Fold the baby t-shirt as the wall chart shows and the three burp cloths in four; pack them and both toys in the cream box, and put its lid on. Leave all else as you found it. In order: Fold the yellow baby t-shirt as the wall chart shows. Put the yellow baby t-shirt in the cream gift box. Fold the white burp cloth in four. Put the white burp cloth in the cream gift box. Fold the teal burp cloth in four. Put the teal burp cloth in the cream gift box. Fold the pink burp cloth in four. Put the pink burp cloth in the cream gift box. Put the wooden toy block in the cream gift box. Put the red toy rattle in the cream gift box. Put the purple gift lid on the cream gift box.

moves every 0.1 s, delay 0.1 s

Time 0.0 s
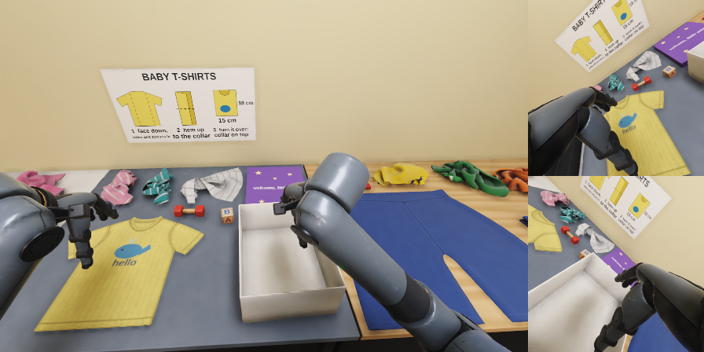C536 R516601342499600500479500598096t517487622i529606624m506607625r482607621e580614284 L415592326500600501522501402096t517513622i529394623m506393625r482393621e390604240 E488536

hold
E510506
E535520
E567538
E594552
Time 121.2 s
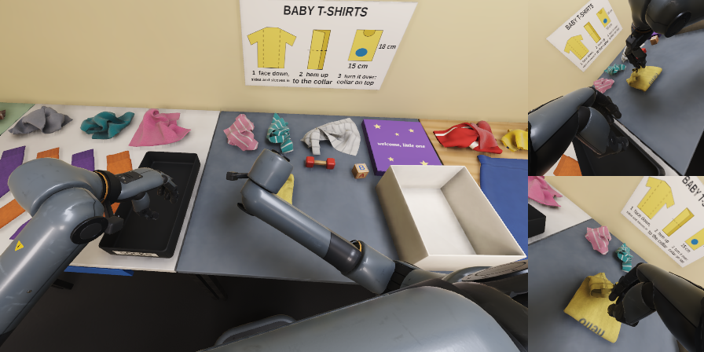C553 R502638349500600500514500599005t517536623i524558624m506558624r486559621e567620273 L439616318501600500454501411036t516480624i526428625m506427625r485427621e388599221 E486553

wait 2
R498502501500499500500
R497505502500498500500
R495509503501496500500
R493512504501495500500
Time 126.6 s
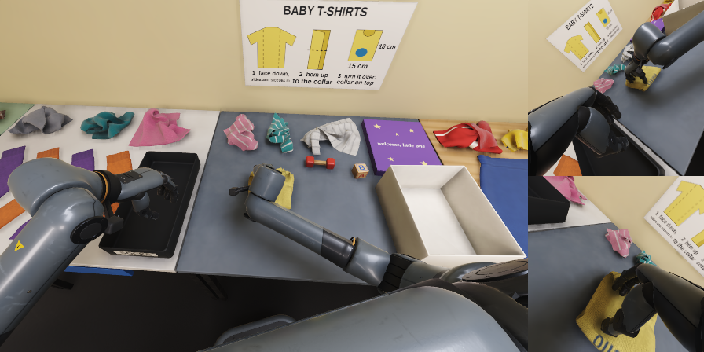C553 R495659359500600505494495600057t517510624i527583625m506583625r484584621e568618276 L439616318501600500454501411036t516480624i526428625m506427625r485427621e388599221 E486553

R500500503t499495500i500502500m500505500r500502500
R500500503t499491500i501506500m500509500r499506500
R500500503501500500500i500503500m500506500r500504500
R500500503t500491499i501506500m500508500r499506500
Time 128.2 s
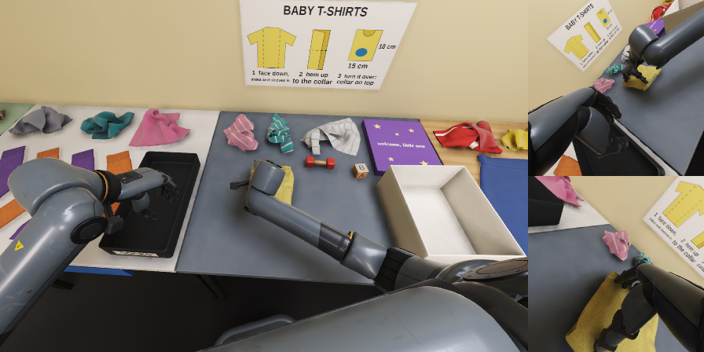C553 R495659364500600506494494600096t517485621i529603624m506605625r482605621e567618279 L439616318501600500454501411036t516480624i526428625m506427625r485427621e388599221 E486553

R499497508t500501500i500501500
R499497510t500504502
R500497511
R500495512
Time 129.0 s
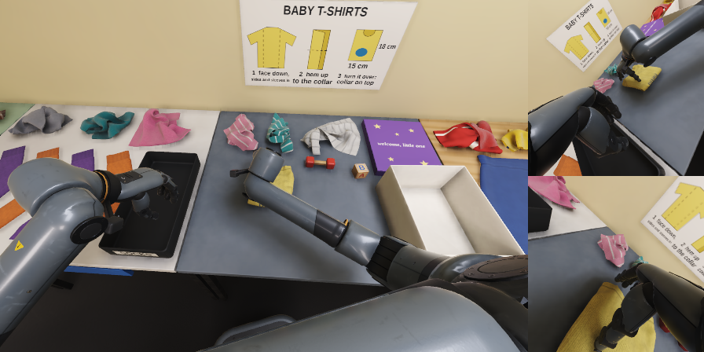C553 R494656372500600506494494600096t518487622i529606623m506607625r482607621e564616284 L439616318501600500454501411036t516480624i526428625m506427625r485427621e388599221 E486553

R501478500e503496506
R502472492
R503469484
R506471475
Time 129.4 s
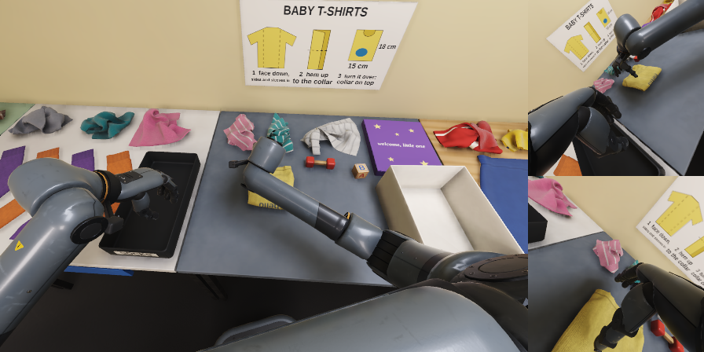C553 R495647372499600507494493600096t518488622i529606623m506607625r482607621e565615286 L439616318501600500454500411036t516480624i526428625m506427625r485427621e388599221 E486553

R509475468
R510482464
R509487465
R508493469e513502484
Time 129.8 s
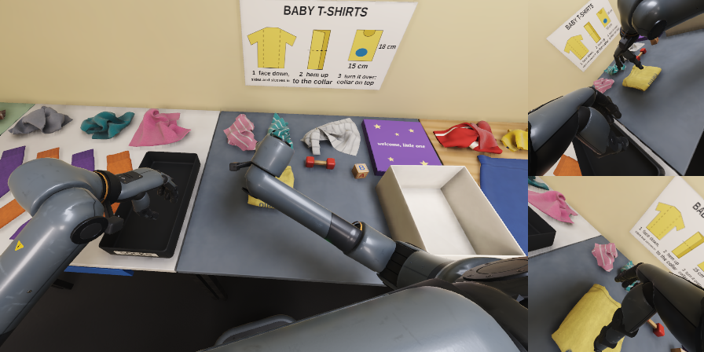C553 R499635358499600507494493600096t518488622i529606623m506607625r482607621e571617278 L439616318501600500454500411036t516480624i526428625m506427625r485427621e388599221 E486553

R505499475
R503501486
hold
hold
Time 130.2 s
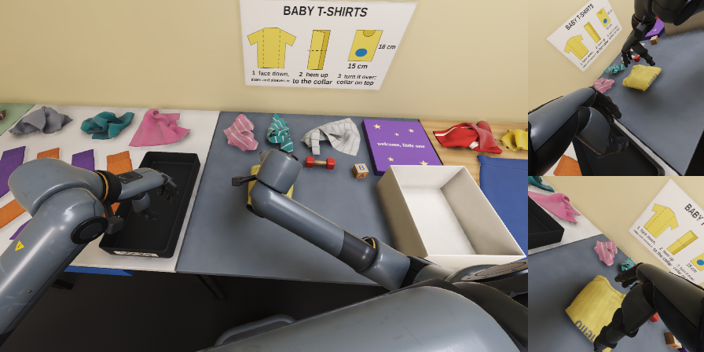C553 R501634350499600507494493600096t518488622i529606623m506607625r482607621e574617274 L439616318501600500454501411036t516480624i526428625m506427625r485427621e388599221 E486553

hold
hold
hold
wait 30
R500503498501501500500t499502501i500498501m500498500r500497500
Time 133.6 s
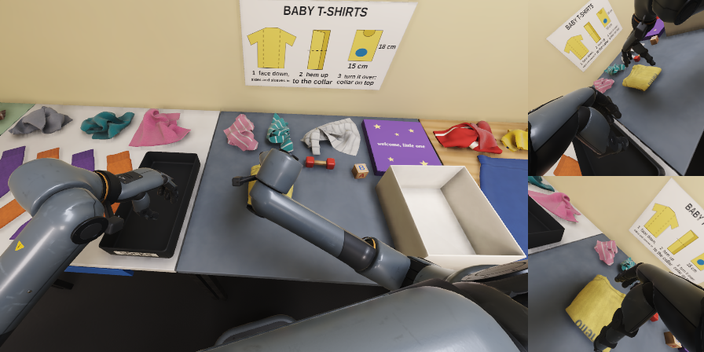C553 R501634349500600507494493600096t518488622i529606623m506607625r482607621e574617274 L439616318501600500454501411036t516480624i526428625m506427625r485427621e388599221 E486553

R500506497501502499500t499507502
R501510495501503499500i500496501m500495500r500496500
R501513494502504500500t500506501i499494501m500493500r501494500
R501516493502505500500t500508500i499490500m500488500r501490500
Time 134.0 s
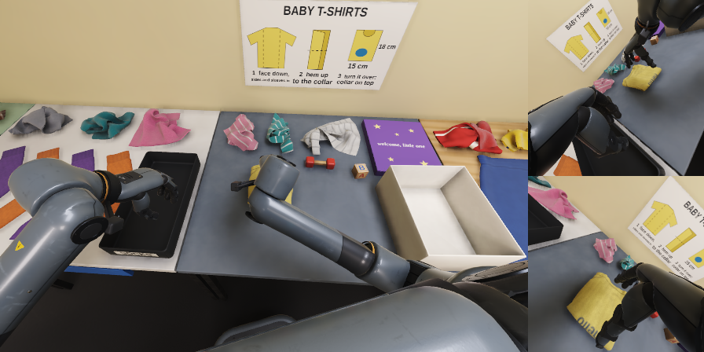C553 R501637348501600508498492600093t517493624i529602625m506603625r482603622e574618273 L439616318501600500454500411036t516480624i526428625m506427625r485427621e388599221 E486553

R501518493502506500500t500501500i500498500m500500501r501494500
R501519495503506500500t500512502i500494501m500499500r500496499
R501520496503506500500t500498500i500497500m500495500
R501520497502506500500t500501498i499491499m500490499r501493500
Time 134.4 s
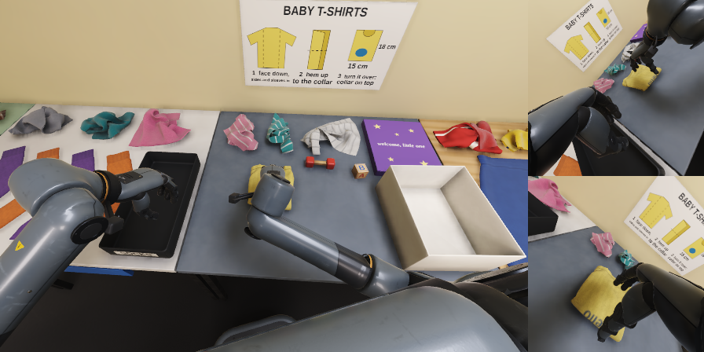C553 R501646346502599512507488599075t517503626i528593626m506596625r483594621e573620267 L439616318501600500454501411036t516480624i526428625m506427625r485427621e388599221 E486553

R502520497502506500500t500503498i499492499m500489500r501488500
R501519499t500508499i499490500m500488500r501488500
R501519500t500511500m500489500r501489500e502500499
R501518501t500511500i500495500m500495500r500495500e503499500
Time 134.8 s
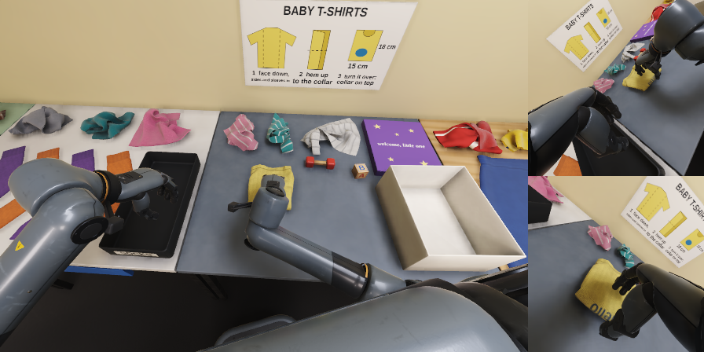C553 R502654345502599514513486598060t517506624i527583625m506583625r484582621e573620265 L439616318501600500454501411036t516480624i526428625m506427625r485427621e388599221 E486553

R501515501t500504500i500495500m500496500r500497500e502500500
R501511501t500503500
R501508501t500502500i500498500r500497500
R500504500t501512499i500494499m500496499r501494500
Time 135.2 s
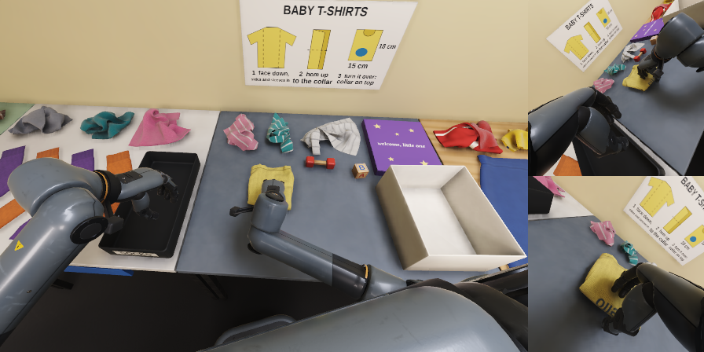C553 R502659345502599514513486598047t517514624i526577625m506577625r485578621e574620264 L439616318501600500454501411036t516480624i526428625m506427625r485427621e388599221 E486553

Rt500501500i500499500m500500499r500500501
Rt500499500i500501500m500501500r500502500
hold
hold
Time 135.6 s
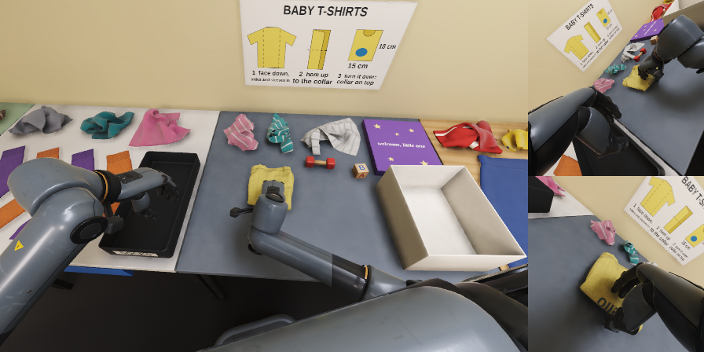C553 R502660345502599514513486598044t517517624i526577625m506577624r485577621e574620264 L439616318501600500454501411036t516480624i526428625m506427625r485427621e388599221 E486553

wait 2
R500501500
R500502501
R500503501
R500503501
R500502500
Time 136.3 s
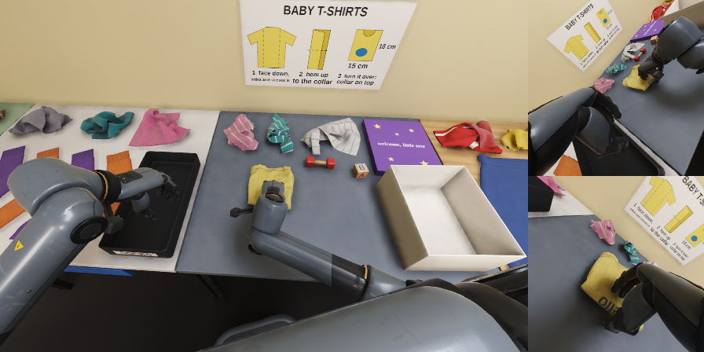C553 R502661346502599514513486598044t517516624i526577625m506577624r485577621e573620264 L439616318501600500454501411036t516480624i526428625m506427625r485427621e388599221 E486553

hold
R500502500
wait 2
R501502501t500503500i500499500m500499500r500496500
R501502502501500500500t500509499i500495500m500498500r501494500
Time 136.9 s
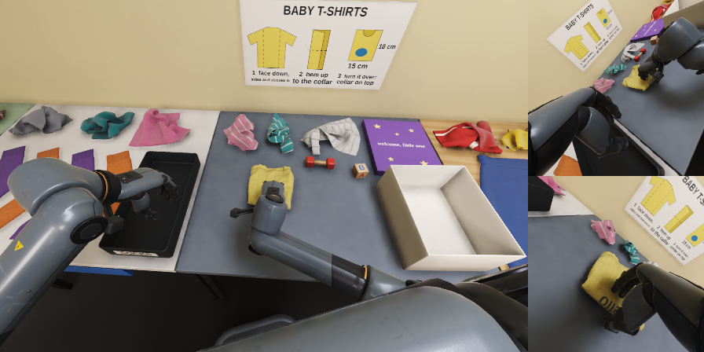C553 R502661346502599514513486598044t517516624i526577625m506577624r485577621e573620265 L439616318501600500454501411036t516480624i526428625m506427625r485427621e388599222 E486553

Rt501518497i499491499m500495499
R501502502501500500500t502527493i499485497m500492498r500496500
R501502502501500499500t502524492i499485496m500491498r500496500
R500502502502500499500t501516495i499488497m500492499r500495500
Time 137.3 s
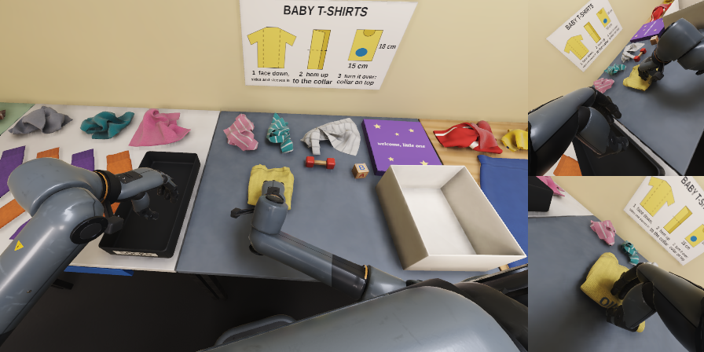C553 R502661346502599515513484598019t518534621i525568624m506572623r485571621e574620264 L439616318501600500454501411036t516480624i526428625m506427625r485427621e388599221 E486553

R500502502502500500500t500505499m500494500r501494500
R500502502502500500500t500498502i500497500m500497500r500495500
R501502502502500500500t500496503m500498501r500495500
R501502502502500500500t500494503i500499501r500496500
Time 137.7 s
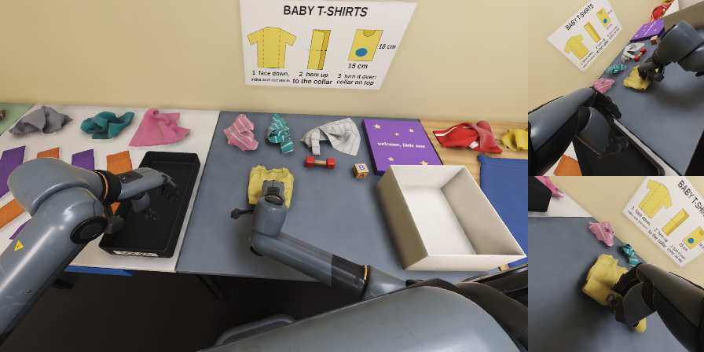C553 R502662347503598518512481597002t518544618i525561622m506564623r486565621e574620265 L439616318501600500454501411036t516480624i526428625m506427625r485427621e388599222 E486553

R501502503502500500500r500496500
R501502503503500499500t500496501i500501501r500496500
R501502502503500499500t500502500i500499500m500499500
R500502502504500500500
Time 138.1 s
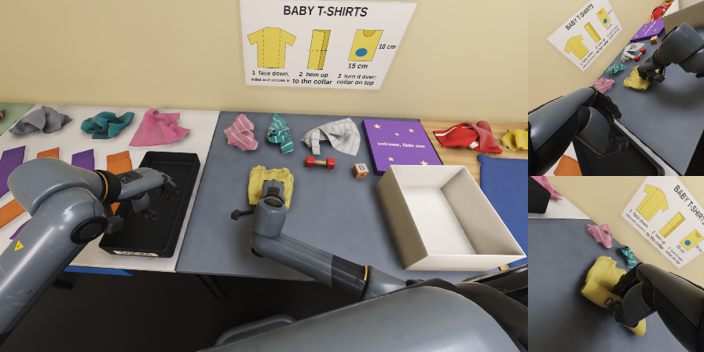C553 R502662349503597522512477597006t518538621i525559623m506562623r486560621e574620265 L439616318501600500454501411036t516480624i526428625m506427625r485427621e388599222 E486553

R500503502504500500500t501510497i500495499m500497500
R501502502505500499500t502518492i499489496m500494498r500499500
R501502502t503522490i499487495m500493498r500498500
R501502502502500500500t503521490i499486495m500494498
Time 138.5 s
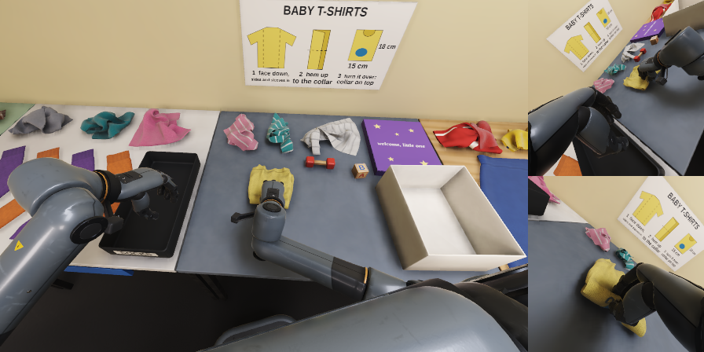C553 R502662349504596529512471595000t517542620i525558623m506559623r486558621e574620264 L439616318501600500454501411036t516480624i526428625m506427625r485427621e388599222 E486553

Rt503521490r500499500
R501503501t503521489i499485494m500494498r500498500
Rt504522489i499484494m500493498
hold
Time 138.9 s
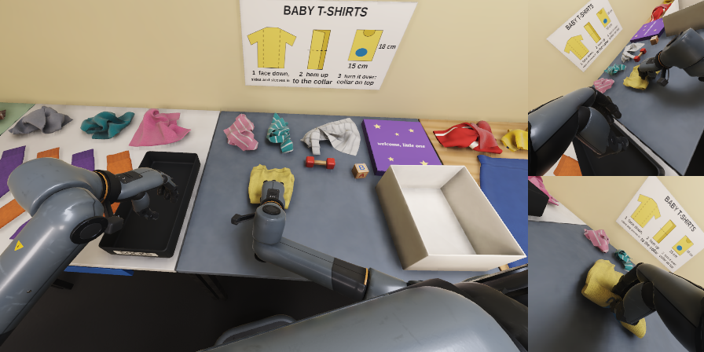C553 R503662350504595531512469594000t517543620i525558623m506558623r487556621e575620264 L439616318501600500454501411036t516480624i526428625m506427625r485427621e388599222 E486553

hold
Ri499483493m500492497r500498500
Rt504523488
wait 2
R500499501498501500500
R500494502
R501488504497500501500
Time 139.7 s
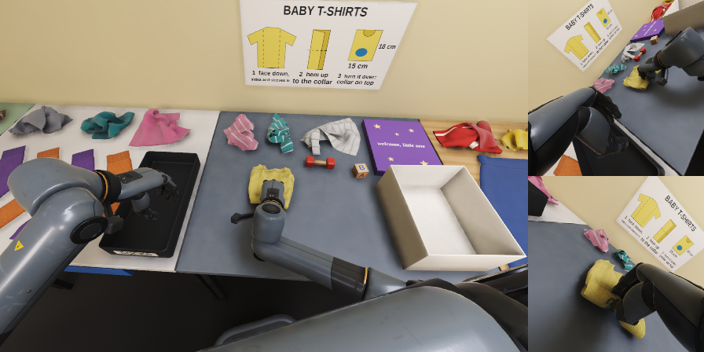C553 R503661350505595529512470595000t517543620i524557624m506557623r487554621e574620265 L439616318501600500454501411036t516480624i526428625m506427625r485427621e388599222 E486553

R501481505496500501500r500499500
R501476506496500501500
R501474508495500501500t504524488
R501473510495500501500
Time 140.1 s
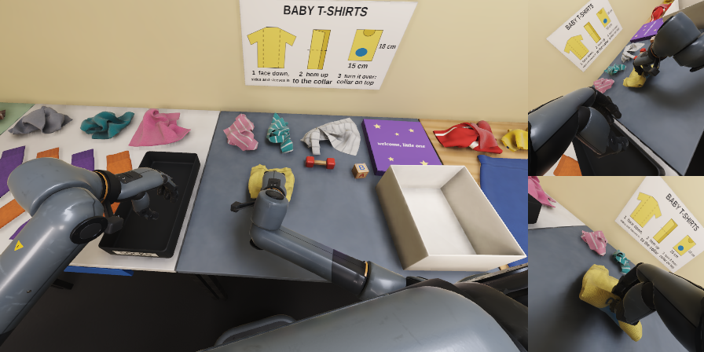C553 R503653352503597524513476596000t517543620i524557624m506557623r487553621e574620266 L439616318501600500454501411036t516480624i526428625m506427625r485427621e388599221 E486553

R501473512495500501500e495497516
R501474513494499501500m500492497
R502474513494499500500i499483493
R501473511494499500500
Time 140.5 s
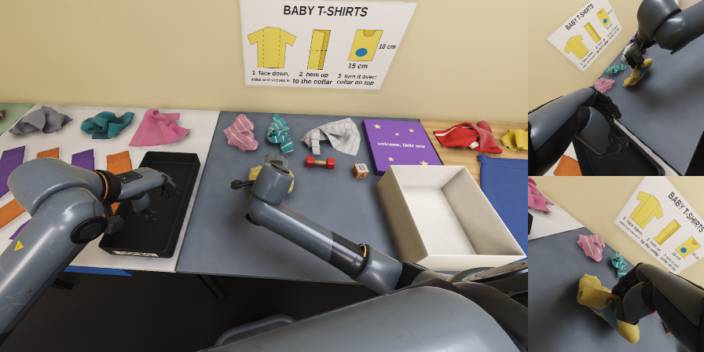C553 R504640357502599515512485598000t516543621i524557624m506557623r487553621e571619274 L439616318501600500454501411036t516480624i526428625m506427625r485427621e388599221 E486553

R501473509494498501500r500499500
R502473506495497501500
R502473503496497500500i499483493
R502472500496496500500e498494514
